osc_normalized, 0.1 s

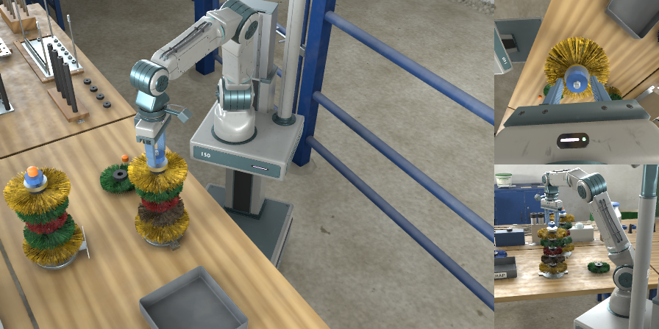R 563 -50 1097, 0 0 -100, 100 4 0, 53. Base. Camera 1478 436 1944, -73 -20 -65, -30 95 5

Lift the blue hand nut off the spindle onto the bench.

[0.000, 0.000, 0.000, -0.012, 0.011, -0.348, 0.04, 0.000, 0.000, 0.000]
